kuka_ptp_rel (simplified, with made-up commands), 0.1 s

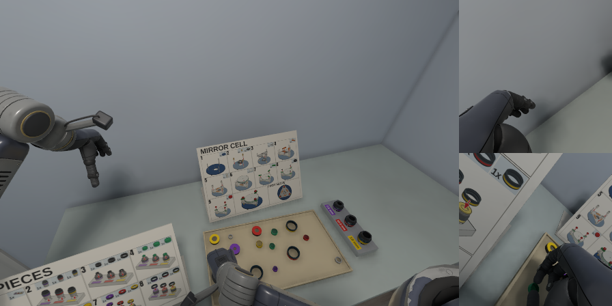R joints 74 20 -128 112 -13 -75 52, 359 -43 43, 0 0 -100, 99 13 0, 4, tips 18 33 107, 18 59 109, 7 44 65, -10 41 59, -22 41 53. L joints 39 77 -52 92 51 -98 34, 568 211 364, 0 0 -100, -100 0 0, 96, tips 15 12 123, 21 -106 124, 4 -106 125, -13 -107 122, -28 -104 102. Torso joints 684. Base. Camera 117 -20 716, 75 -19 -63, -24 -97 0

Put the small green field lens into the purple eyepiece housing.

R: PTP_REL {A1 1.56, A2 1.13, A3 1.14, A4 2.48, A5 1.97, A6 -1.13, A7 -1.90}
R: GRIP(0.0)
